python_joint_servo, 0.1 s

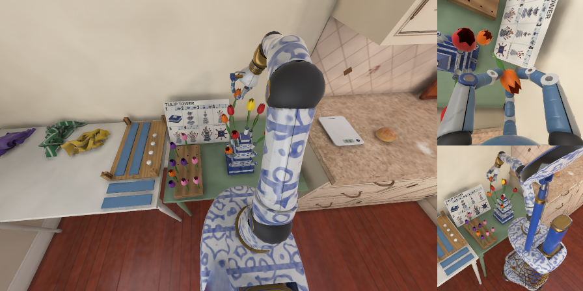R joints 0 25 -12 80 29 67 -11, 613 9 426, 24 32 -91, 96 -19 19, 29, tips 0 -23 146, 19 11 145, -21 11 147. Torso joints 593. Base. Camera 12 146 866, 57 -4 -82, -7 -100 0
arm.servo_j([-0.003, 0.442, -0.213, 1.394, 0.505, 1.165, -0.193])
arm.gripper.move(0.029)
arm.move_thumb(0.000, -0.023, 0.146)
arm.move_index(0.019, 0.011, 0.145)
arm.move_middle(-0.021, 0.011, 0.147)
torso.move(0.593)
base.move(0.000, 0.000, 0.000)

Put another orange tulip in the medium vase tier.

arm.servo_j([0.146, 0.510, -0.196, 1.271, 0.547, 1.340, -0.374])
arm.gripper.move(0.014)
arm.move_thumb(0.000, -0.014, 0.143)
arm.move_index(0.013, 0.007, 0.143)
arm.move_middle(-0.010, 0.002, 0.142)
